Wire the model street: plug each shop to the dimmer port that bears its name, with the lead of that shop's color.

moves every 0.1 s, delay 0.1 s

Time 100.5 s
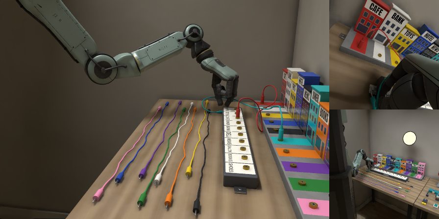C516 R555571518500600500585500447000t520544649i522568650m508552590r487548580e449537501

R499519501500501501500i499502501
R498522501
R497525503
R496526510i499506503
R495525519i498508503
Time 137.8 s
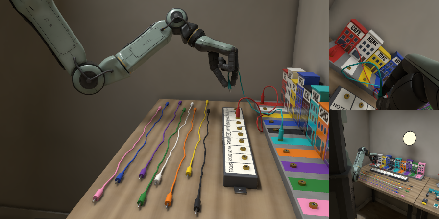C516 R553548495522596483592474471000t518544648i522568651m508554576r486551567e439544492

R488495460520512498500
R488496459521512497500
R489499457521511497500
R491504457521511498500t503511497i502489496
R502516465521512498500t502506498i501494498r500501500
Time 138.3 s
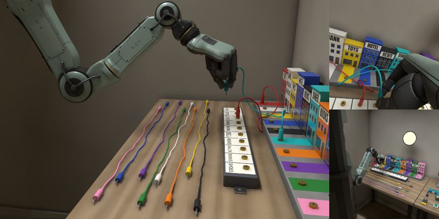C516 R547546474527595518581487443000t518544648i522568651m508554576r486551567e434547480

R516530476520512497500
R517536487513508498500t502508497i501492497
R510536495505503499500t502510497i501490497
R504524499t503512496i502489496
Rt503513496i502487496
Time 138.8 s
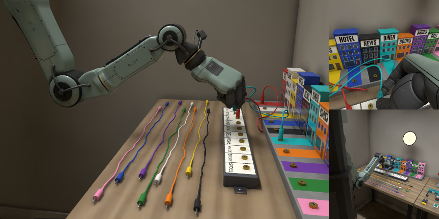C516 R551560463535585540571504429000t518543648i522568650m508554576r486552567e430549474

Ri502488496
Rt502508498i501493498
Rt502507498i501494498
Rr500499501
R503500504m500500501
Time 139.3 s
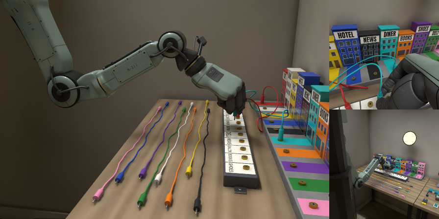C516 R552562463536585539571503429000t518543648i522568650m508554576r486552567e429549474

R509502511499500499500
R512503514498500498500
R508504510
R503505505
R500505501
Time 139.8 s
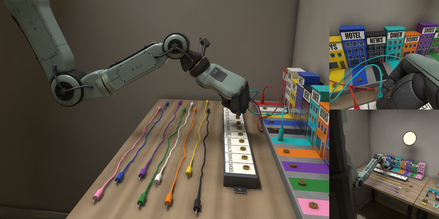C516 R556564467537585538571500429000t518543648i522569650m508554577r486551568e431549476

R500505500
R500505500
R500504500
hold
hold
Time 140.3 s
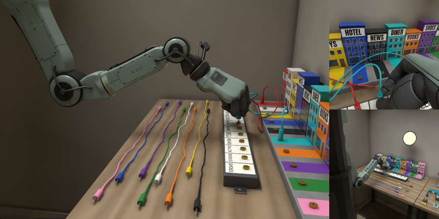C516 R556566468537585538571500429000t518544648i522569650m508554577r486551568e430549476

R499503501499500499500
R499506501498500498500t502510497i502490497
R499508501498500498500t502515496i503485495
R500509501t502518494i503482493m500500499
R500506501t502520493i503479492
